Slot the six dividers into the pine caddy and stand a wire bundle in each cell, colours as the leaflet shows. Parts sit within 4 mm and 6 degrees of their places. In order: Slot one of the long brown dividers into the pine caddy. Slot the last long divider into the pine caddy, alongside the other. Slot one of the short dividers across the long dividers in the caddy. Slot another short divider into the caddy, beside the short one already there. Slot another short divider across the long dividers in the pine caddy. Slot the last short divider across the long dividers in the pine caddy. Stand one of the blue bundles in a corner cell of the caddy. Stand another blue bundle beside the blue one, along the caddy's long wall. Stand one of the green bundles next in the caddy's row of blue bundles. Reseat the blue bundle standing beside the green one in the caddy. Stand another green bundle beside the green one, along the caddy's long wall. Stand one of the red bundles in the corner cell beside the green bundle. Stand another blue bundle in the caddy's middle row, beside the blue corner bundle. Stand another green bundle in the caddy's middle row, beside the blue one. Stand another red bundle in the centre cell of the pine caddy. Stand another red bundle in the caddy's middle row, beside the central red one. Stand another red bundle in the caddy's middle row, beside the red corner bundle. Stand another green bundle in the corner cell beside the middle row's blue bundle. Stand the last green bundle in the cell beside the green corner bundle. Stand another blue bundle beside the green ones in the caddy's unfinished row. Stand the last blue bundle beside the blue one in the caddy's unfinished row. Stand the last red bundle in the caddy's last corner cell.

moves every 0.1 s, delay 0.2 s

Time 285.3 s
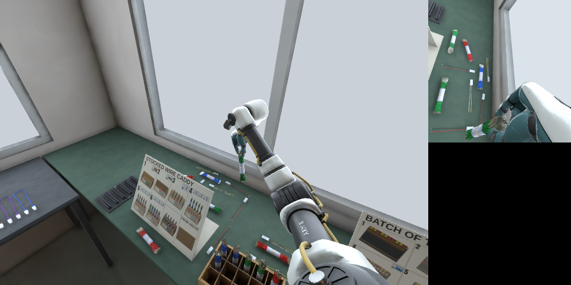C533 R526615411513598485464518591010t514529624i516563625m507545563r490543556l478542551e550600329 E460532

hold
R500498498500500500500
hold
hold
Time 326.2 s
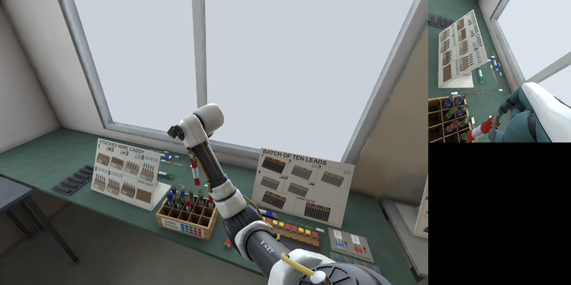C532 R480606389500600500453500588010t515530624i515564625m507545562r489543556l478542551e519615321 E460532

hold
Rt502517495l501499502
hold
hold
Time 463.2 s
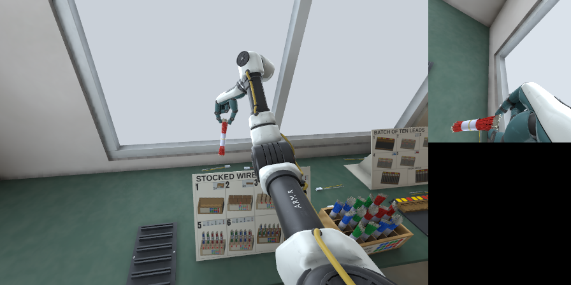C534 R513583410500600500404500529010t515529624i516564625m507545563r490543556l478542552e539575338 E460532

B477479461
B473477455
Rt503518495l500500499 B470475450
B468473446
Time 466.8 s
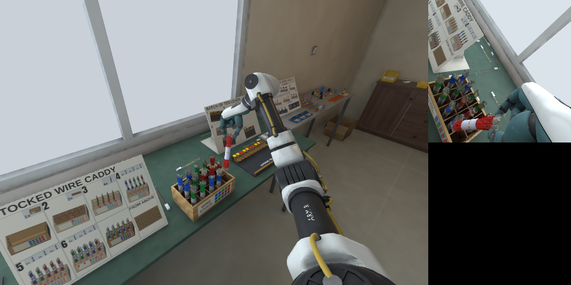C534 R517595404500600500404500529010t516529624i516564625m507545563r490543556l478542551e554587332 E460532

hold
R501498499
hold
hold
hold
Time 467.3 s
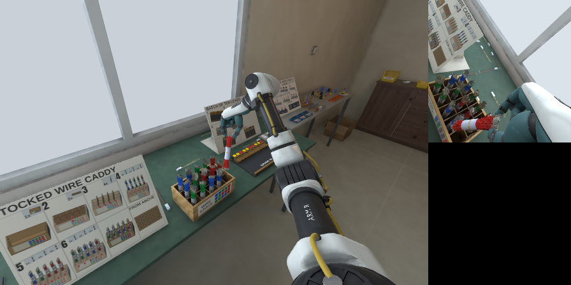C534 R517595404500600500404500529010t516529624i516564625m507545563r490543556l478542551e554586332 E460532

Rt501518495l501499502
hold
hold
Rl501499501
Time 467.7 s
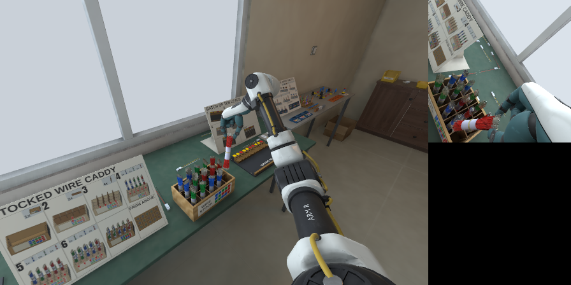C534 R517595404500600500404500529010t516529624i516564625m507545563r490543556l478541551e554586332 E460532

hold
Rl501499501
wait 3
R500502498504500499500
R500507498508500498500
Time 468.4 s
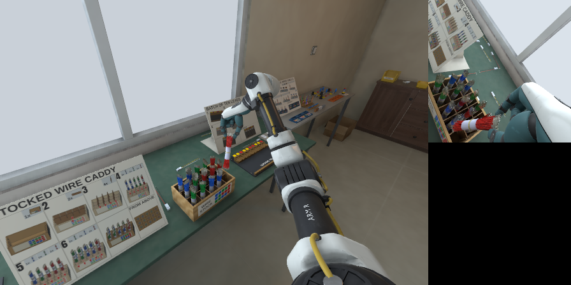C534 R517595404500600500404500529010t516529624i516564625m507545563r490543556l479540553e554587332 E460532

R500512498511500497500
R499514498513500496500
R499515498513500496500
R499513498512500497500
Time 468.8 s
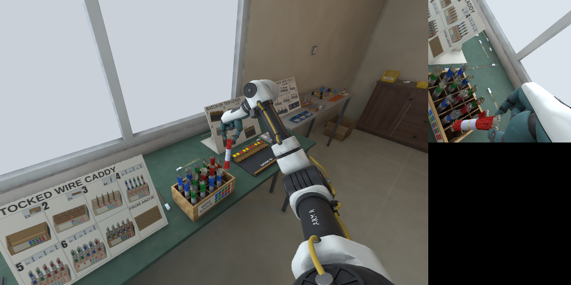C534 R517601405505599516404500529010t516529624i516564625m507545563r490543556l479540553e562590328 E460532

R499509498509500498500
R499506498507500499500
hold
hold
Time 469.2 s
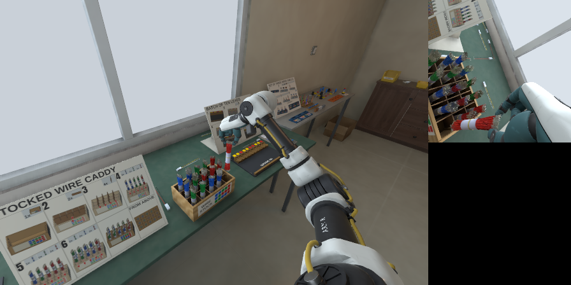C534 R517605405508596527404499529010t516529624i516564625m507545563r490543556l479540553e570592323 E460532

hold
hold
hold
hold
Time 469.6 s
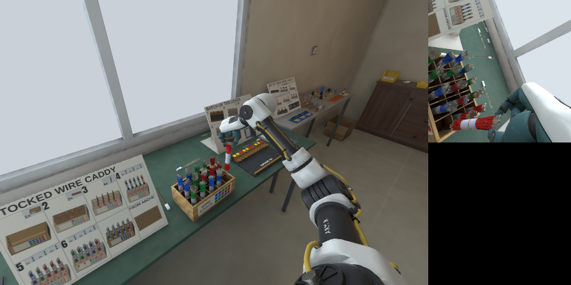C534 R517606405507596528404499529010t516529624i516564625m507545563r490543556l479540553e571592322 E460532

R499498499
hold
hold
hold
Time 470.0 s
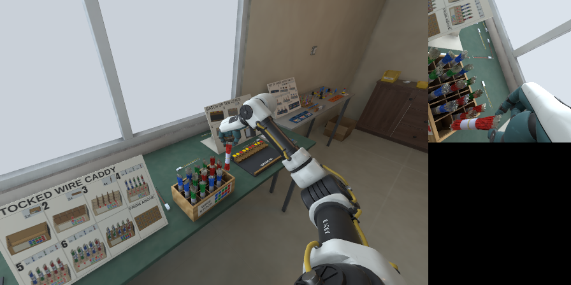C534 R517606405507596528404499529010t516529624i516564625m507545563r490543556l479540553e570592323 E460532

R499507497501500499500
R499518496
R500529497501500499500
R501536498
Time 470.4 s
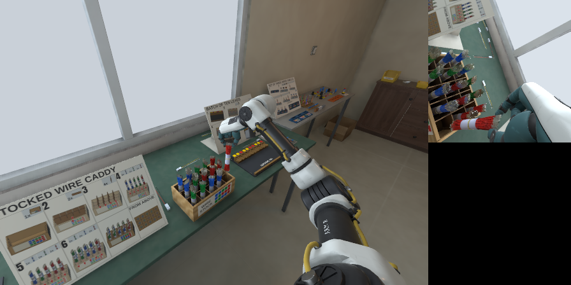C534 R517611405508595529404500529010t516529624i516564625m507545563r490543556l479540553e571593322 E460532

R500541499
R499541499
R499536499
R500529499
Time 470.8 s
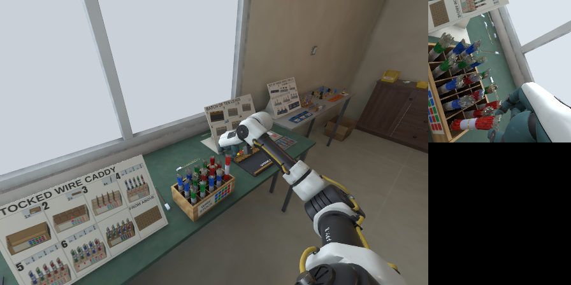C534 R517626405509595529404500529010t516529624i516564625m507545563r490543556l479540553e572599318 E460532

R500521499
R500515498
R500506498
R500501498
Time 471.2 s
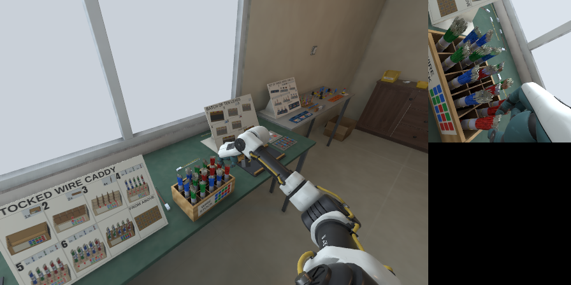C534 R517636405509595529404500529010t516529624i516564625m507545563r490543556l479540553e571603315 E460532

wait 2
Rt501509498i501491498l500499501
Rt501500500i500499500l500500501
Rt500498500i500502500l500501500
Rt500496500i500504500l500501500
Rt500496500i500504500
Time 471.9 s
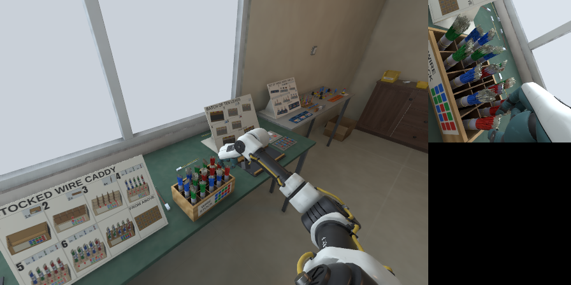C534 R517637405509595529404500529013t515527625i515565626m507545563r490543556l478540553e571603315 E460532

hold
R499498499m500499505r500499502l501499502
Rm500498507r500498506l501498503
Rm500498508r500499504l501498503
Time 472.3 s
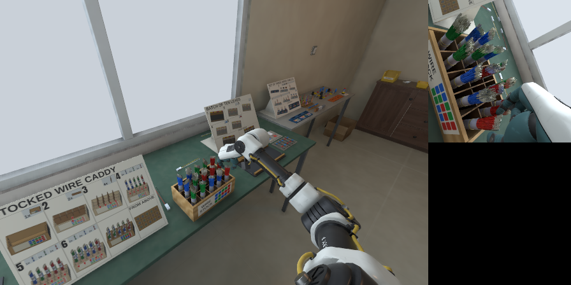C534 R517637405509595529404500529018t515524625i515569626m507544564r490542557l478540554e571604315 E460532

Rm500500506l500500502
Rm500500502r500500502l501500502
Rm500501502
Rr500500502l501500502
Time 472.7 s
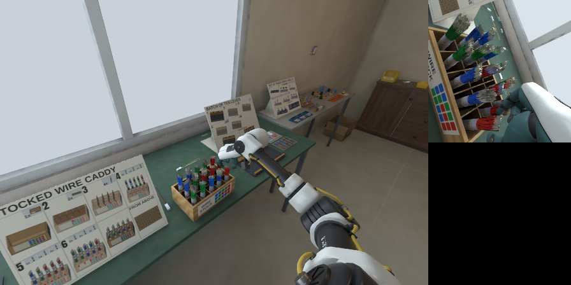C534 R517637405509595529404500529018t515524625i516570626m507543572r490541562l479538557e571604315 E460532

Rt500506500i500494500m500501502r500499504l500501502
R500497498
Rt500506500i500493500
R500497498t500501499i500497499
Rt501507498i501491497m500500499r500500499l500500499
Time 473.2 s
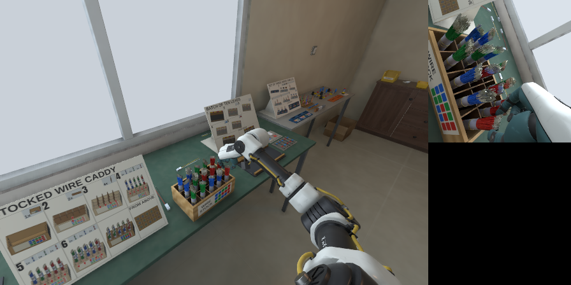C534 R517637405509595529404500529012t515528625i515565626m507544574r490540566l479539560e571603315 E460532

Rt501514496i502486495m500500497r500500497l500500497
Rt501519494i502483494l501500497
Rm500500497r500500497
R500493499m500500497r500500497l501501497
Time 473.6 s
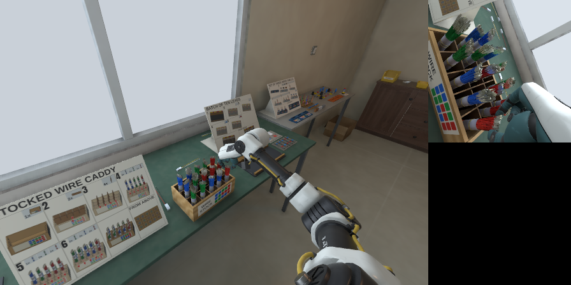C534 R517637405509595529404500529010t515528624i515563625m507544572r490540564l479539557e571603315 E460532

R500484498t502517495m500500497
R500473498m500500497r500500497l500500498
R500463499m500500497r500500497l500500498
R500457499
